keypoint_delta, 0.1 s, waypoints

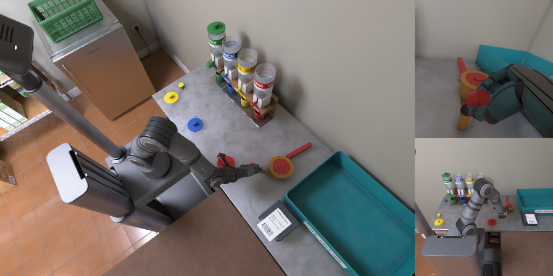R 80 979 339, 30 82 48, 95 -22 -21, 25, tips 13 19 104, 19 56 105, 3 58 105. Base. Camera 1082, -11 89 45, 99 12 0

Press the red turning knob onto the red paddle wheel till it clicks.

R466503578575427547541433535t503523493i498487496m500491497 B500499500
